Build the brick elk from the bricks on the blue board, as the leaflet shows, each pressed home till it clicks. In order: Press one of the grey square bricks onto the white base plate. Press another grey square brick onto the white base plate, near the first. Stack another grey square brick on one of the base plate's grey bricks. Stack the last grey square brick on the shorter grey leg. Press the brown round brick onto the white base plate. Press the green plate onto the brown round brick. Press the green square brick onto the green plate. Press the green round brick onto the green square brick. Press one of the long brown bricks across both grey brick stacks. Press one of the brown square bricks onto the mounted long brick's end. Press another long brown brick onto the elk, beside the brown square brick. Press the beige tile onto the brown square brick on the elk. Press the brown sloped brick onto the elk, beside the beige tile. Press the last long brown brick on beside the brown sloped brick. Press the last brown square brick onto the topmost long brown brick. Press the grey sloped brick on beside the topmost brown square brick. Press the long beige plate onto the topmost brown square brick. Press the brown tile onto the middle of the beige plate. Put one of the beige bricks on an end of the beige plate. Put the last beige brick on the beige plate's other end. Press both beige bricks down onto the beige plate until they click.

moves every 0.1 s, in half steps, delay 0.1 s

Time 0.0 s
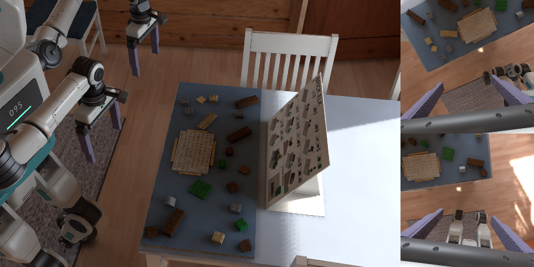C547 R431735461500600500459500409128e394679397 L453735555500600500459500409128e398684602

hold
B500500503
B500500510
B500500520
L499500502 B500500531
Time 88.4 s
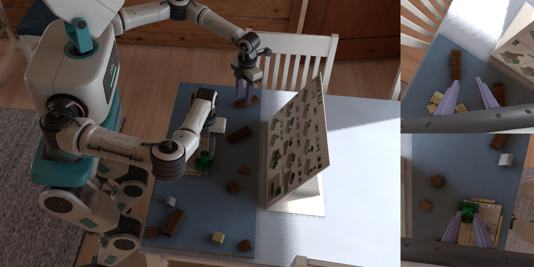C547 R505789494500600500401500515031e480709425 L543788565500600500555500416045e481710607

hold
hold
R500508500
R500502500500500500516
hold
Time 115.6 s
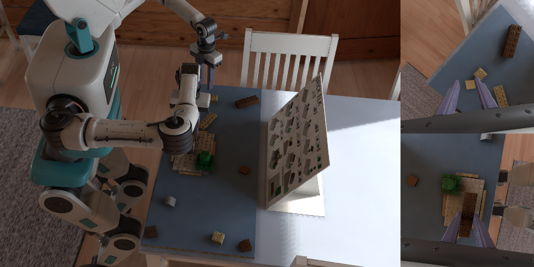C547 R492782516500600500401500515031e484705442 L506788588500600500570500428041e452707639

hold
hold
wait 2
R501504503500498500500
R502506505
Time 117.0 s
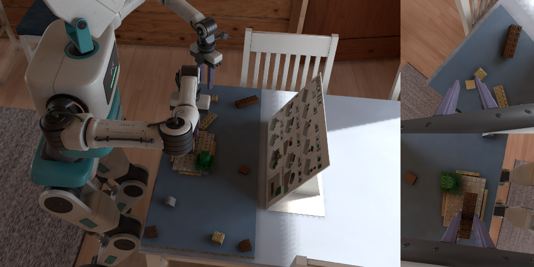C547 R492784517500600500401500515031e484706443 L506788588500600500570500428041e452707639

R500508500
R500514500
R500520500
R500526500
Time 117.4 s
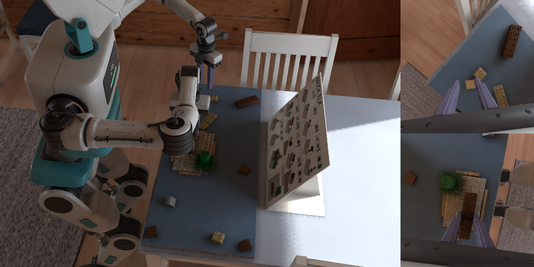C547 R492785517500600500401500514031e484707443 L506788588500600500570500428041e452707639

hold
hold
R500512500
R500504500500500500515
R500502500
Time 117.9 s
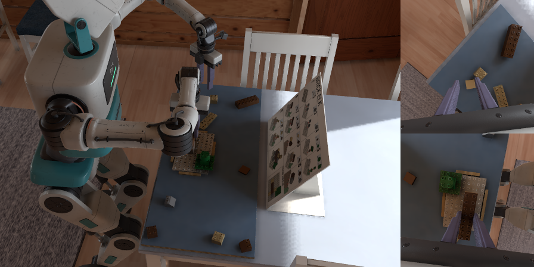C547 R492785517500600500401500514031e484707443 L506788588500600500570500428041e452707639

hold
hold
hold
R500498500
hold
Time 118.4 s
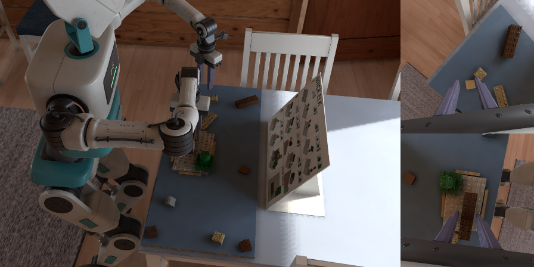C547 R492786517500600500401500514046e484707443 L506788588500600500570500428041e452707639

hold
hold
R500486500 L493506492
R499472497 L486512483
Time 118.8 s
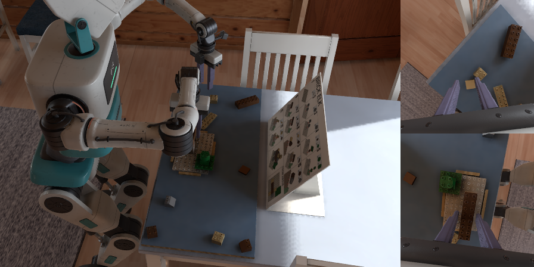C547 R492784517500600500401500514046e484706443 L506788588500600500570500428041e452707638

R499462488 L483522477
R497462476 L482530474
R496474452 L487530482
R495490429 L494526490
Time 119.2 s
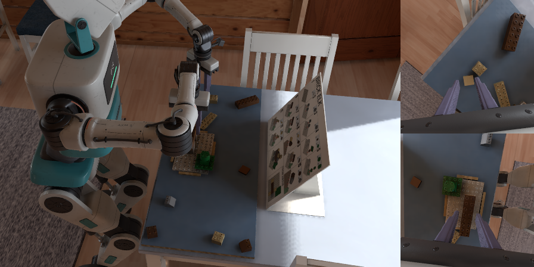C547 R492777511500600500401500514046e483702436 L503794583500600500570500428041e454709638

R493500412 L497518496
R492506402 L498512499
R493510400
R492514402 L500502500
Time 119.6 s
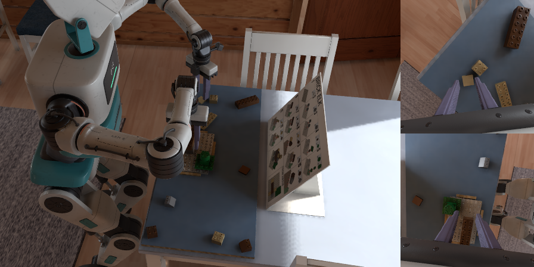C547 R490777493501600501401500514046e479703422 L502797582500600500570500428041e454710637

R492516402e448504415
R492518405e444502422
R493520417
R494522431
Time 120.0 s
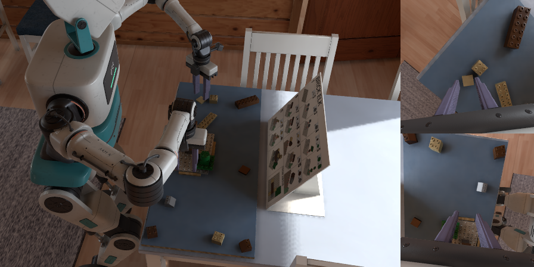C547 R489781473500600501401500514046e467704403 L502797582500600500570500428041e454710637

R497526455
R499528477
R499522493
R501514498
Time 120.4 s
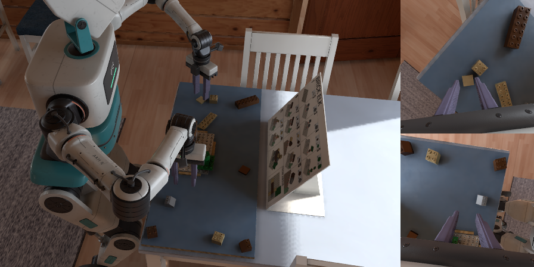C547 R488787464500600500401500514046e460707395 L502797582500600500570500428041e454710637

R500506500
R500502500
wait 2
L501500498500500500504
L500502496
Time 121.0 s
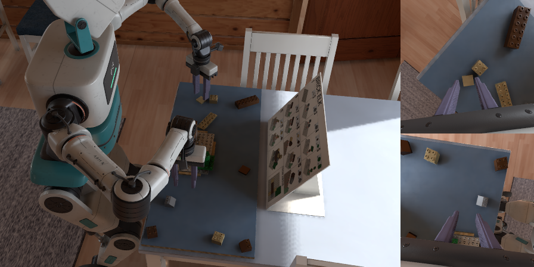C547 R488788464500600500401500514046e460708395 L502797582500600500570500428041e454710637

L500504496
L499508497
L500510500
L500512500
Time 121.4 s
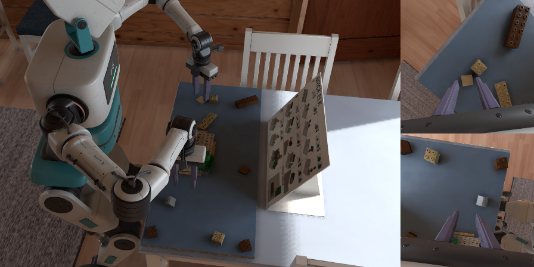C547 R488788464500600500401500514046e460708395 L502798582500600500570500429045e455711637

L500512500
L500510500
L500510500
L500512500
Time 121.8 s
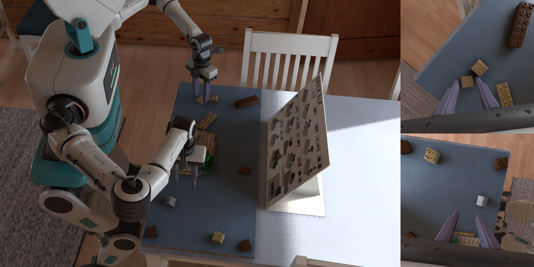C547 R488788464500600500401500514046e460708395 L502800582500600500570500428045e455711637

L500510500
L500508500
hold
L500504500
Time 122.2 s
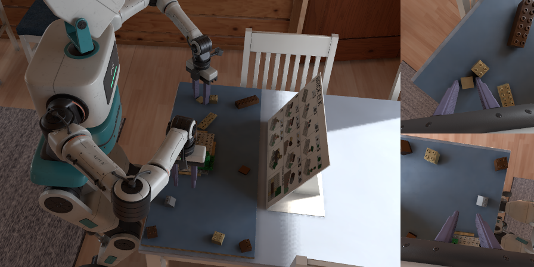C547 R488788464500600500401500514046e460708395 L502802582500600500570500428045e455712636

L502502501500500500460
L502500501500500500460
L500500500500500500460
hold
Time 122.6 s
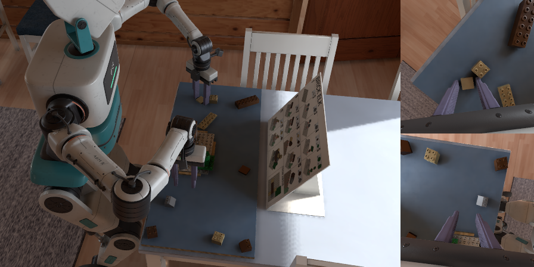C547 R488788464500600500401500514046e460708395 L502803582500600500570500428033e455712636

L500500500500500500490
L500500500500500500490
L500500500500500500490
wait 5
L500486500
L499468497
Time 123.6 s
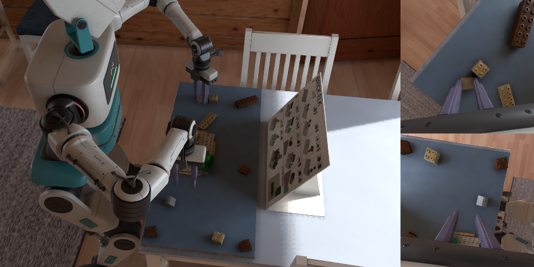C547 R488788464500600500401500514046e460708395 L502802582500600500570500428031e455712636

L499452490500496500500
L496446478502492501500
L493450451502482501500
L488460425500474500500e540480469
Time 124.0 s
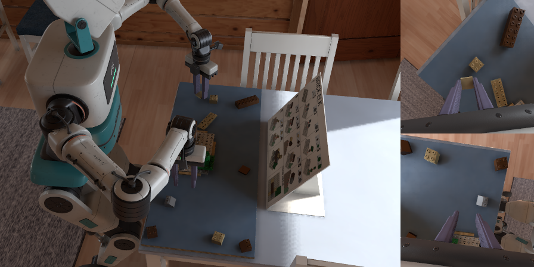C547 R488788464500600500401500514046e460708395 L501791576500600500575500434031e457709635

L485464410500470500500
L484464405499466502500
L483464402499466502500
L484464403500466500500
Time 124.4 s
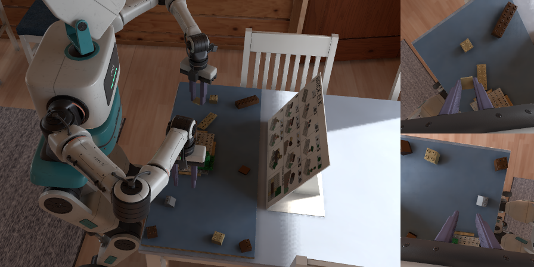C547 R488788464500600500401500514046e460708395 L498784558500600501587501451031e466706627

L484464403498466499500
L484466407498466499500
L488474418498470499500
L491484433499476502500
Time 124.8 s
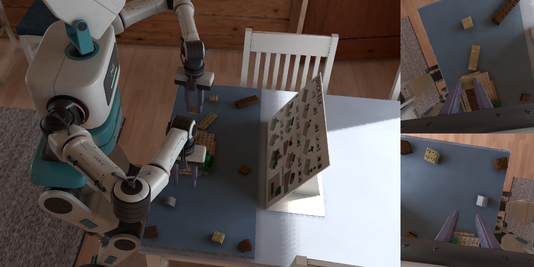C547 R488788464500600500401500514046e460708395 L495776538500600501597500474031e477702612

L493502455499484502500
L495518475498492499500
L498520487498496499500
L498516495
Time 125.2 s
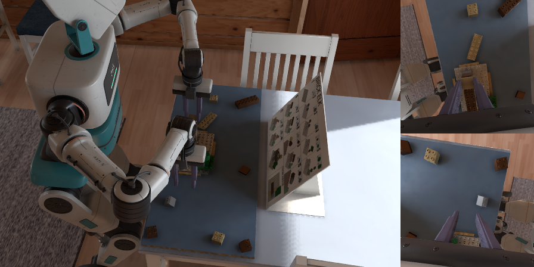C547 R488788464500600500401500514046e460709395 L494778529500600500599500485031e482702603

hold
hold
hold
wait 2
L500504500
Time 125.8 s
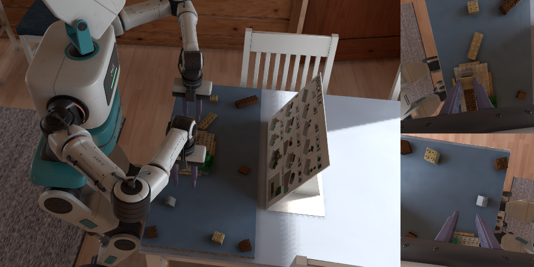C547 R488788464500600500401500514046e460709395 L494779529500600500599500485031e482703602

L500508500
L500510500
L500508500
L500506500
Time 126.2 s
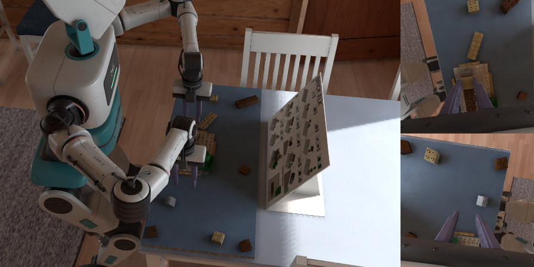C547 R488788464500600500401500514046e460709395 L494781529500600500599500485031e483704602

L500506500
L500508500
L500512500
L500516500500498500500
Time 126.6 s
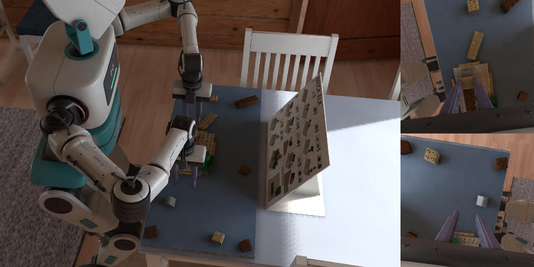C547 R488788464500600500401500514046e460708395 L494781529500600500599500485031e483704602

L500520500
hold
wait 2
L500508500
L500502500500500500515
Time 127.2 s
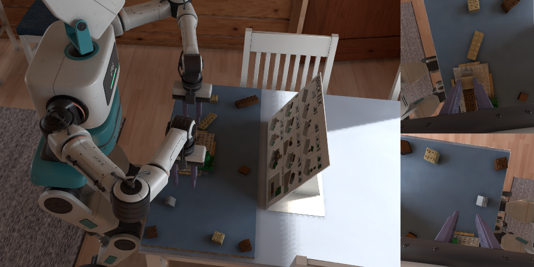C547 R488788464500600500401500514046e460709395 L494782529500600500599500485031e483705602

hold
hold
hold
L500500500
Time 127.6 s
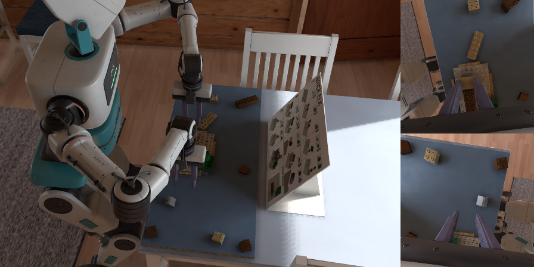C547 R488788464500600500401500514046e460709395 L494782529500600500599500485043e483705602

hold
hold
hold
R500472500
R500442500
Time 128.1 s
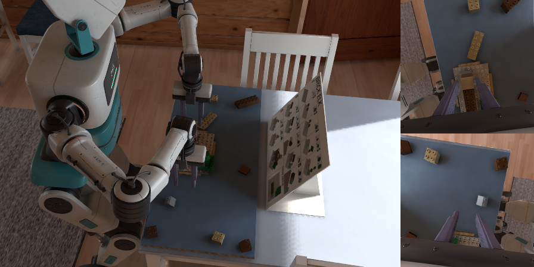C547 R488787464500600500401500514046e460708395 L494782529500600500599500485046e483705602

R500430500
R500436500
R500462500
R500488500
